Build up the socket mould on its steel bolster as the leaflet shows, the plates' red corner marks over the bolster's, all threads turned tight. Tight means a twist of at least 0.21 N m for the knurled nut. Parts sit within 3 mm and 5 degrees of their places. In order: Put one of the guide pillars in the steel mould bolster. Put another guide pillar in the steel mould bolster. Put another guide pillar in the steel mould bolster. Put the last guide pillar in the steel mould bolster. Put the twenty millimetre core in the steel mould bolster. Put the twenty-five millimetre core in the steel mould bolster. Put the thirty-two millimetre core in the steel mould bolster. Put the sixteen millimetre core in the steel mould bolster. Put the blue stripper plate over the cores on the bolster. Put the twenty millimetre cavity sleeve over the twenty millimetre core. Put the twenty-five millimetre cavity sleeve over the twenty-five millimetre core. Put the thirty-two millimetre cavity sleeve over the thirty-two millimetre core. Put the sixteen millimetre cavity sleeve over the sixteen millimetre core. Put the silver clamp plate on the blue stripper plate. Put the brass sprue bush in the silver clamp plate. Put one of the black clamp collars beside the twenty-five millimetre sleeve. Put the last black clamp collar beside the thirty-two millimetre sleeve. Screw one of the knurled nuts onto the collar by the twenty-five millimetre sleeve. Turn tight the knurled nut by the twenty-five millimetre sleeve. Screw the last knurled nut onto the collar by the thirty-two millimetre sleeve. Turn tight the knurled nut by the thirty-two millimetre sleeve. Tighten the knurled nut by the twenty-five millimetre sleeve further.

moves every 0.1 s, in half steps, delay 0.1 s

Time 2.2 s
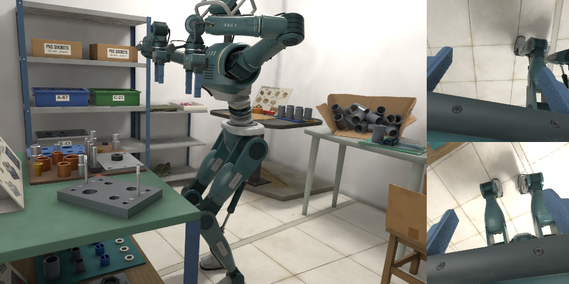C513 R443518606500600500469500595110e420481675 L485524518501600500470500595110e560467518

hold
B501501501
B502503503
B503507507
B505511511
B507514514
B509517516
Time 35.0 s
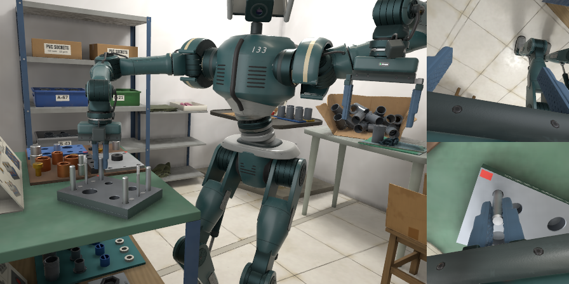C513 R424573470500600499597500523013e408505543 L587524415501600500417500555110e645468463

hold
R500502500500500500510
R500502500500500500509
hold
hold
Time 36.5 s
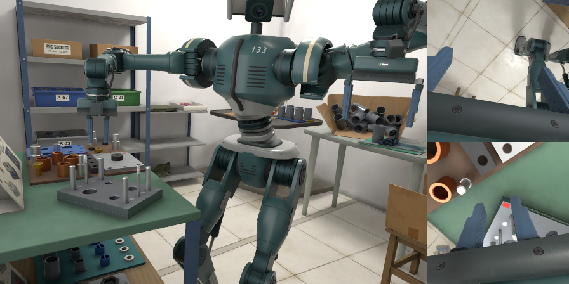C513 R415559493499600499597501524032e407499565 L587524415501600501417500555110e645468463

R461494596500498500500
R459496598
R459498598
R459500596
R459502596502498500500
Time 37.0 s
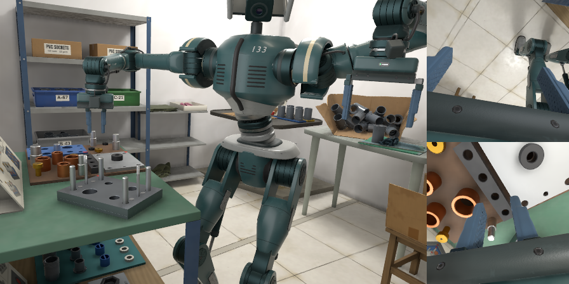C513 R404558520499600498597501525032e415497592 L587524415501600501417500555110e645467463

R459502598
R459502596
R459504596
R459506596502498500500
R459506596e542500542
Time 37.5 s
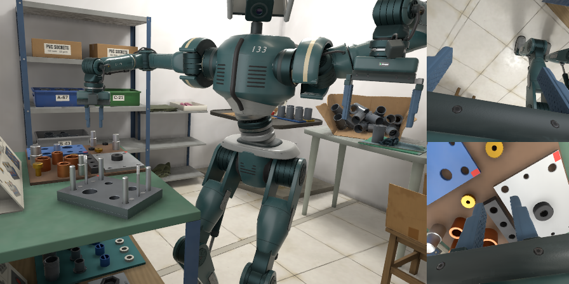C513 R393559547500600499597501526032e429496611 L587524415501600500417500555110e645467463

R459508596e540504536
R459512596500498500500e536504530
R461516594
R465520588
R472524570
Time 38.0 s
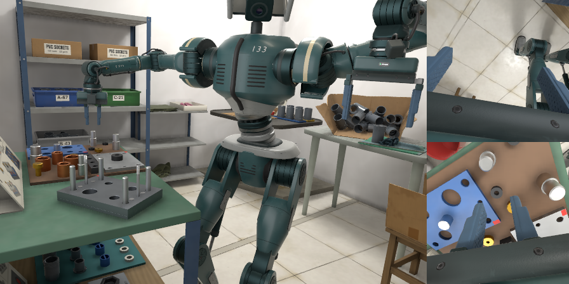C513 R382562573500600499596500527032e439496620 L587524415501600500417500555110e645467463

R482528541
R491522521
hold
R500502500
hold
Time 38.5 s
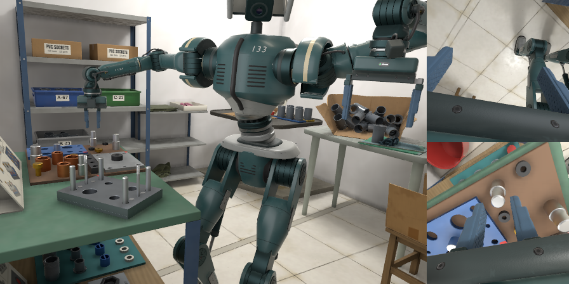C513 R378567581500600499596500527032e440495620 L587524415501600500417500555110e645467463

hold
R500520500
R500538498500498500500
R500542500
R500536500500500500468e492508496
R500522500
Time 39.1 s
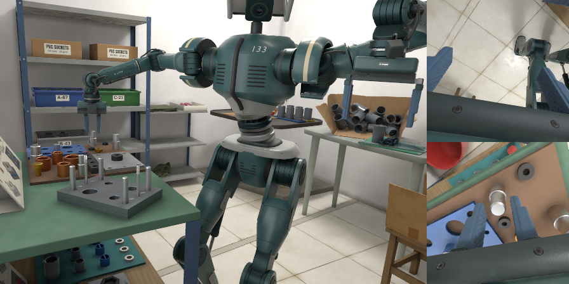C513 R378574581500600499596500528032e439495619 L587524415501600500417500555110e645467463

hold
hold
hold
hold
R504476492500498500500
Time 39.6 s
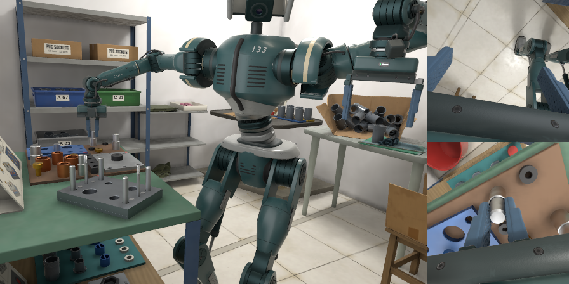C513 R378577581500600499596500528019e438496619 L587524415501600500417500555110e645467463

R509452479
R522442455500494500500
R532444430500488500500
R538452416500486500500e485504491
R539462412500486498500e477510481
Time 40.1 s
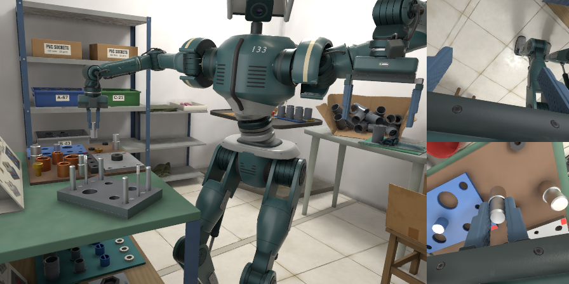C513 R384564569499600499594501534019e439495619 L587524415501600500417500555110e645467463

R541470408500486498500
R541474408498486500500
R543476408498486500500
R543478408500486500500
R543482408500484500500
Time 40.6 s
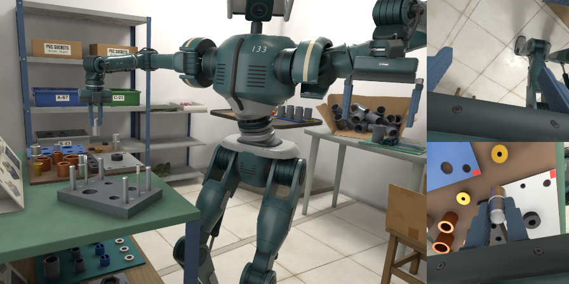C513 R395557544500600499589501547019e430496612 L587524415501600500417500555110e645467463

R543484406500484498500
R543484406500486498500
R543486406500486500500
R543488408498484500500
R545490407498484500500
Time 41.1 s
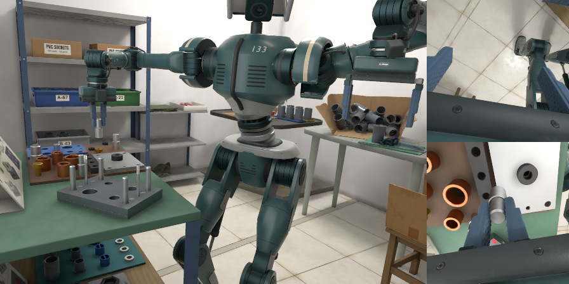C513 R407552518500600500581500559019e417496595 L587524415501600500417500555110e645467463

R543492406500486500500e465496408 Le500500500
R543494406500486500500
R543494406498484500500
R543496406498484500500
R543498406500486500500
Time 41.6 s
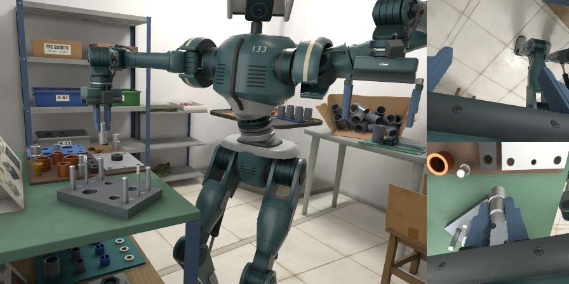C513 R419551492500600499571500570019e408496569 L587524415501600500417500555110e645467463

R545500405500486500500
R543502406498484500500e507498400
R543506406498484500500e515496401
R543510408500486500500
R543514408500486500500
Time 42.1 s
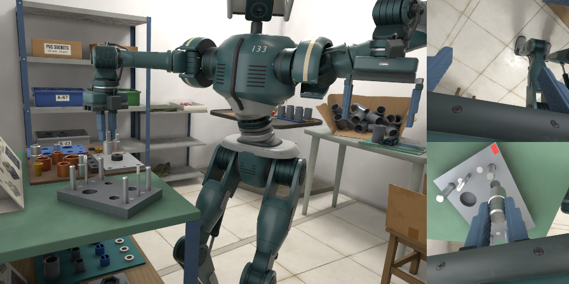C513 R431552465500600500560500580019e408496540 L587524415501600500417500555110e645467463

R541522410498484500500
R539530412498486500500
R534546424498488500500
R527558442498490500500
R514554469
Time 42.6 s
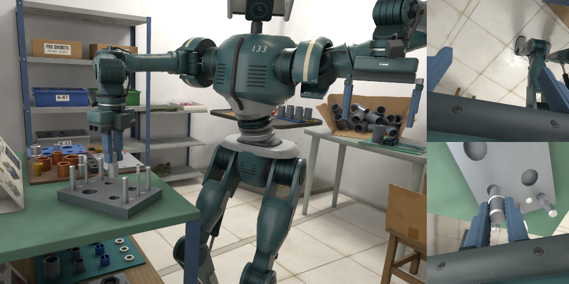C513 R441559444501600500551499586019e418500515 L587524415501600500417500555110e645467463

R501542490
R498526500
R498514500
hold
hold
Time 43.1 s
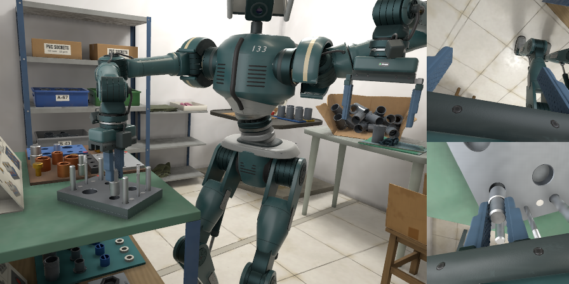C513 R443570439501600499549500587019e422506511 L587524415501600500417500555110e645467463

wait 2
R500506500500500502500
R498516500
R500522502500498502500
R500524500
R500522500500500500500
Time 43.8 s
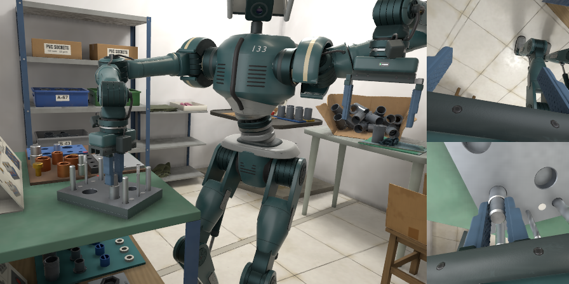C513 R443573440500600499548501588019e422507511 L587524415501600500417500555110e645467463

R500514500
R500506500
hold
hold
R500502500500500500510
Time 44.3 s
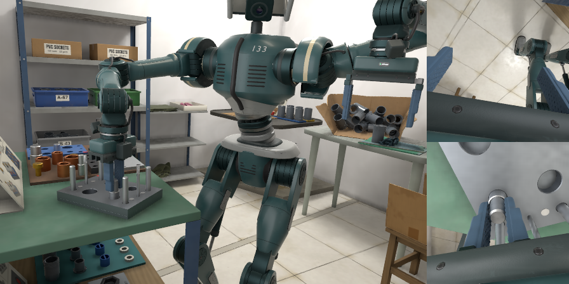C513 R443576440500600499548501588019e422509511 L587524415501600500417500555110e645467463

R500502500500500500509
hold
hold
R500496500
R500476500
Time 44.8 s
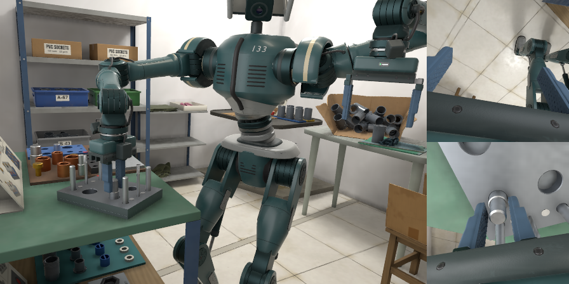C513 R443577440500600499548501588028e422509511 L587524415501600500417500555110e645467463

R498454504
R493452522
R486460545500500500509
R480470571
R473476592
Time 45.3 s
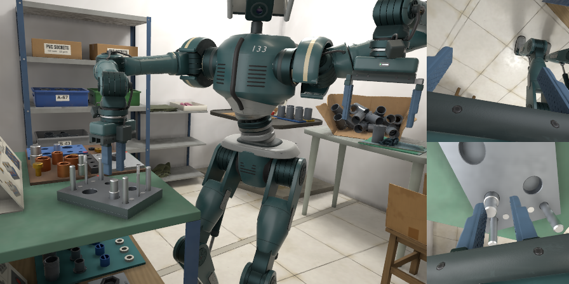C513 R441566447499600499548501588036e418504516 L587524415501600501417500555110e645467463

R469482602
R471488604502498500500
R471490604
R469492604e480488607
R469494604502498498500e488484609
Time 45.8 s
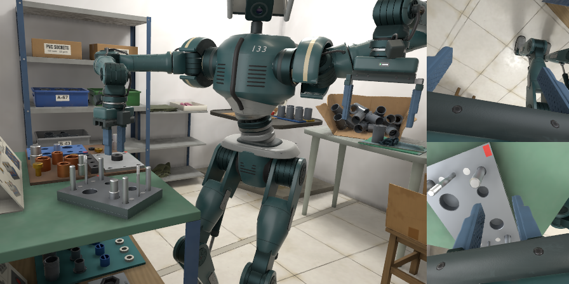C513 R433562475499600499547502588037e408501542 L587524415501600501417500555110e645467463

R469494604
R469496604
R469496604
R469496604500498500500
R469498604
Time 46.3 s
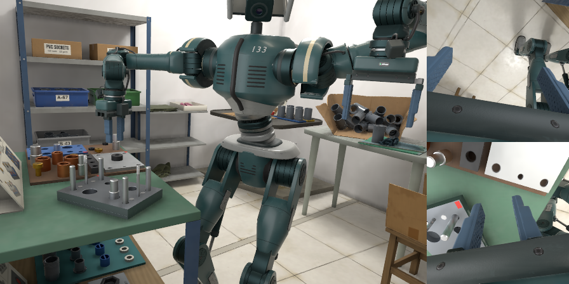C513 R425560503500600499546501589037e408498574 L587524415501600501417500555110e645467463

R471500604
R471500604
R469500604502498500500
R469502604
R469504604
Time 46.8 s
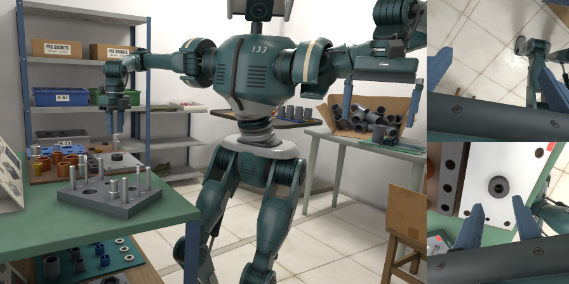C513 R416560532500600499545501589037e423496604 L587524415501600501417500555110e645467463

R469504602e578496574
R469506602
R471510602502498500500
R473514598
R475516587e556494531
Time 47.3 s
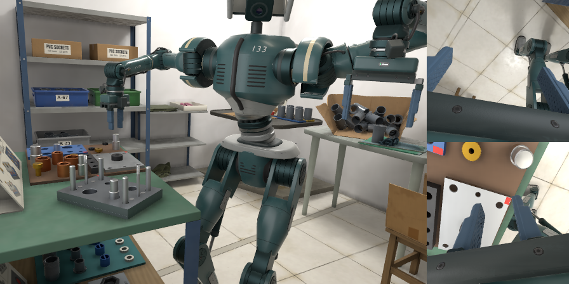C513 R409562558500600499544501590037e444494623 L587524415501600500417500555110e645467463

R481522561e533502516
R490526533
R497516512
hold
R500500500
